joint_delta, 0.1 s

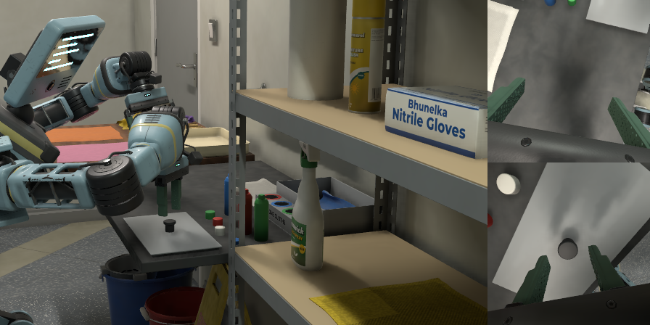R joints 138 55 -80 113 102 -104 105, 488 -263 69, 1 0 -100, -71 -71 0, 52. L joints 140 34 -68 98 -77 90 161, 547 88 181, 18 -41 -89, -98 -8 -16, 110. Torso joints 202. Base. Camera 39 -1957 576, 34 91 -22, 94 -35 1

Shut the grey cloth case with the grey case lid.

R496505482511490520502499 L501500500500500501500500 B500500500
